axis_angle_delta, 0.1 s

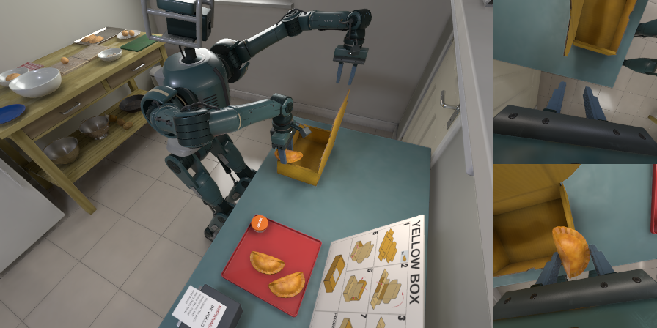R 448 -89 117, 14 1 -99, -1 -100 -1, 54. L 548 259 249, 1 -14 -99, -100 -2 -1, 34. Base. Camera 649 -699 755, -36 58 -73, 89 46 -7

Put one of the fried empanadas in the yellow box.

right position: 0.8 6.5 0.0; rotation: 0.94 -0.11 0.33 0.5; gripper: 5.3
left position: 0.0 0.0 0.0; rotation: -0.97 -0.25 -0.01 0.1
base: 0.0 0.0 0.0
